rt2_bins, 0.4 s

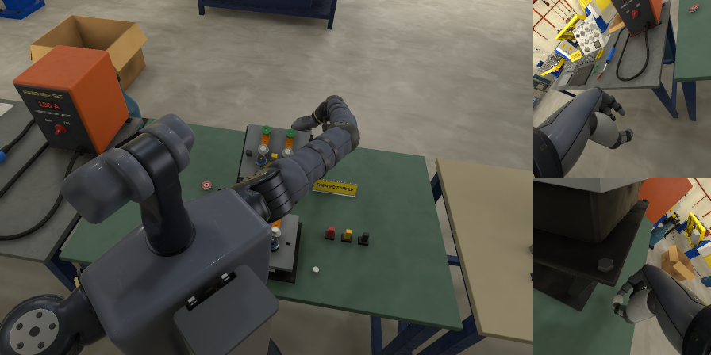R 390 -687 41, 0 0 -100, 76 65 0, 4, tips 15 32 124, 16 60 125, 7 44 69, -10 40 61, -21 40 55. L 411 409 173, 1 0 -100, -98 17 -1, 17, tips 15 -25 125, 15 -69 126, 7 -43 74, -10 -40 66, -21 -39 59. Base. Camera -267 84 938, 49 -45 -74, -64 -76 4

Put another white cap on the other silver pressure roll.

0 117 125 195 128 128 128 255 128 128 128 128 128 128 128 128 125 128 129 125 128 129 126 128 128 128 128 128 128 210 128 128 128 128 128 128 128 128 128 128 128 128 128 128 128 128 128 128
